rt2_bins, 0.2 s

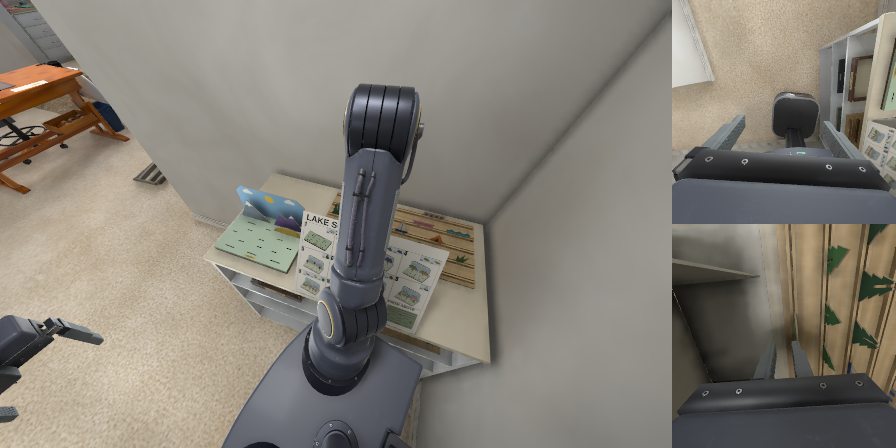R 161 -501 936, 0 0 -100, 21 -98 0, 22. L 420 150 1153, 0 0 -100, 0 -100 0, 110. Base. Head -58 52. Camera 12 -65 1589, 33 -52 -78, -85 -53 0

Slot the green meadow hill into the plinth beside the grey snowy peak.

0 116 129 123 130 129 128 205 128 128 128 128 128 128 0 128 128 128 128 128
